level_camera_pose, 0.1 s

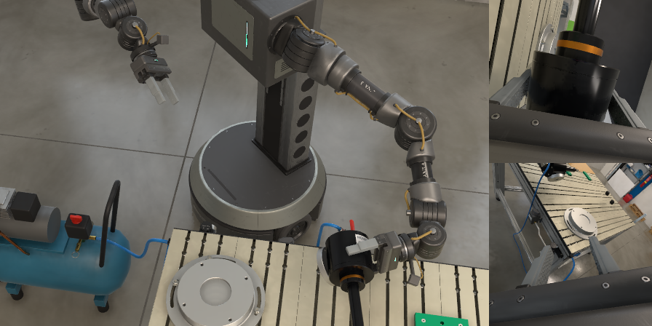R -185 1225 1231, 48 42 -77, -44 -64 -63, 56. L 278 1370 824, -96 7 -27, -7 -100 -1, 106. Camera 2277, 1 77 64, 100 -2 0
R454806558548542423456436437056 L570843456404507473493400499106

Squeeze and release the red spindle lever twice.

R453806559548542423456436437056 L571847455405512473488401500097
